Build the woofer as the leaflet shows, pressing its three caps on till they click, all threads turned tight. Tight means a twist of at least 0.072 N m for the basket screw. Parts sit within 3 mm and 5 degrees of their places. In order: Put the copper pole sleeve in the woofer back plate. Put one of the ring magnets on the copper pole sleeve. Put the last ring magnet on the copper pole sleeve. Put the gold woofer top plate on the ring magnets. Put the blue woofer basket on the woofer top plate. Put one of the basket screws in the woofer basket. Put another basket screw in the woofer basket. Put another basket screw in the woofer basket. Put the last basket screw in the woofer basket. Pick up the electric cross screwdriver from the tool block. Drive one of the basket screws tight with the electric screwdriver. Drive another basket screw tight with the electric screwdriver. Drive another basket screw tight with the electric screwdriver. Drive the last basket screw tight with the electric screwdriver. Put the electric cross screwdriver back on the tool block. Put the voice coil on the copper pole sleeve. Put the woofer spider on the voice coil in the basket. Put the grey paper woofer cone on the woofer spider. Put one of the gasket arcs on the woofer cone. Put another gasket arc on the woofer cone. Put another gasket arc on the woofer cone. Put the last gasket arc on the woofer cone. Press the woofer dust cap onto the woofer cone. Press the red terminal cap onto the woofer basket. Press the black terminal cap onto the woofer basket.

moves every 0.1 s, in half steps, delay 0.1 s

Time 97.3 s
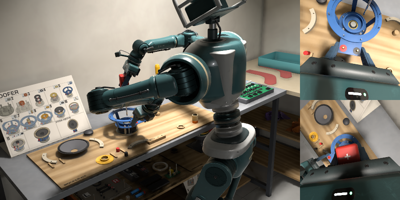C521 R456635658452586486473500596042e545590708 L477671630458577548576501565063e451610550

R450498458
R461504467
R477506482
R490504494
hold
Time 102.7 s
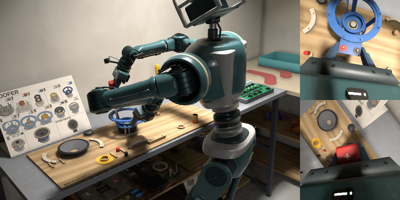C521 R445640648452587486473500596042e533592700 L477671630458577548576501565063e451610550

hold
R502512501
R502502501500500500500
R500494500
R500486500
R501476498
R504466495
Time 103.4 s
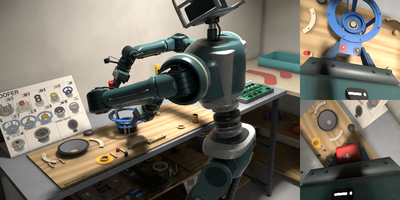C521 R445640648452587486472501596042e533592700 L477671630458577548576501565063e451610550

R518470481
R534486464e502480501
R540492454501502498500
R541498452499502497500
R532504463
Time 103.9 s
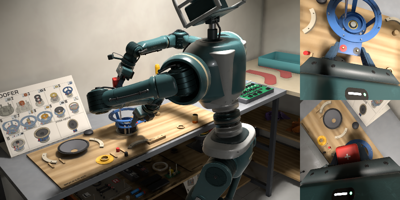C521 R452634640452587486473500596042e533587700 L477671630458577548576501565063e451610550

R522508478
R511506489
hold
R500498500
hold
R500500500
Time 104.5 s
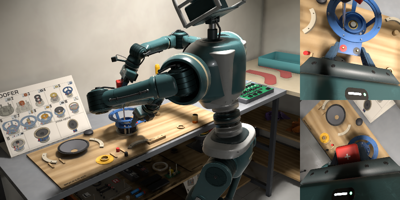C521 R456635635453587486474501596042e532588700 L477671630458577548576501565063e451610550

R500508500
R499516497
R499518497502500501500
R500518500
R502516501
